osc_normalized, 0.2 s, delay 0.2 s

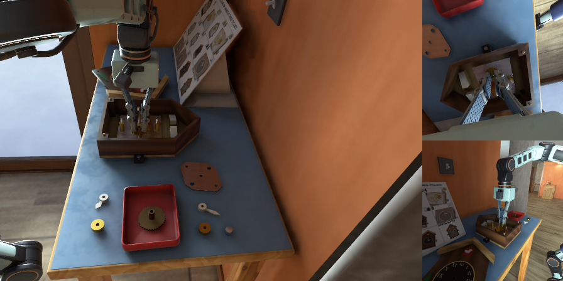R 494 208 67, 0 0 -100, -98 18 0, 11. Camera 426 -377 540, 32 68 -66, 94 -32 13

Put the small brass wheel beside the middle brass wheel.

[-0.001, -0.002, -0.004, 0.000, 0.000, 0.000, 1.00]
